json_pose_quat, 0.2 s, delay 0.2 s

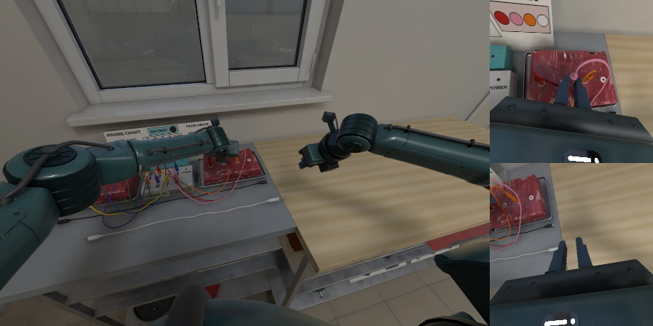R 478 -309 167, 57 0 -82, 0 -100 0, 19. L 667 -85 113, 67 -18 -72, -26 -97 0, 11. Base. Head -14 39. Camera 112 -21 516, 75 -19 -63, -25 -97 0
{"right": {"position": [0.478, -0.309, 0.167], "rotation": [0.001, -0.955, -0.001, -0.297], "gripper": 0.019}, "left": {"position": [0.667, -0.085, 0.113], "rotation": [0.049, 0.918, -0.121, 0.374], "gripper": 0.011}, "base": [0.000, 0.000, 0.000], "head": [-0.249, 0.679]}

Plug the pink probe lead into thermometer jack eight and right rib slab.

{"right": {"position": [0.478, -0.310, 0.167]}, "left": {"position": [0.678, -0.075, 0.115], "gripper": 0.000}}
